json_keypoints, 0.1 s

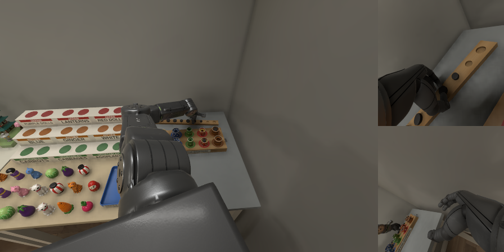R 309 -3 148, -8 99 -14, 97 4 -25, 55, tips 12 6 104, 20 73 106, 6 73 105, -9 34 55, -18 32 50. L 352 700 16, 0 0 -100, -55 -84 0, 7, tips 14 -25 91, 15 -53 92, 5 -36 62, -8 -34 56, -18 -32 50. Base. Head 69 44. Camera 80 78 627, 26 67 -69, 93 -36 0
{"right": {"points": [317.8, -121.6, 164.2, 272.4, -4.6, 157.0, 344.8, -1.6, 138.2], "thumb": [12.4, 5.5, 104.3], "index": [20.2, 73.2, 105.6], "middle": [5.5, 72.7, 105.1], "ring": [-8.6, 33.5, 55.5], "little": [-18.1, 32.4, 50.4]}, "left": {"points": [351.7, 700.0, 136.3, 344.7, 688.6, 16.3, 359.5, 711.2, 16.3], "thumb": [14.4, -25.1, 90.8], "index": [14.8, -53.3, 92.0], "middle": [5.3, -36.3, 62.0], "ring": [-8.0, -34.2, 55.7], "little": [-17.8, -32.5, 50.3]}, "base": [0.0, 0.0, 0.000], "head": [1.207, 0.765]}

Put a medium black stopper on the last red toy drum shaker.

{"right": {"points": [318.2, -121.2, 164.1, 272.8, -4.2, 156.9, 345.2, -1.2, 138.2], "thumb": [12.4, 5.3, 104.3], "index": [20.2, 73.4, 105.6], "middle": [5.5, 72.2, 105.0], "ring": [-8.6, 33.6, 54.9], "little": [-17.9, 32.3, 50.5]}, "left": {"points": [352.2, 700.1, 144.0, 347.1, 691.6, 24.0, 358.0, 708.4, 24.0], "thumb": [14.4, -26.9, 88.8], "index": [16.0, -47.3, 89.1], "middle": [5.3, -36.3, 59.0], "ring": [-8.0, -34.2, 53.8], "little": [-17.8, -32.5, 48.3]}}
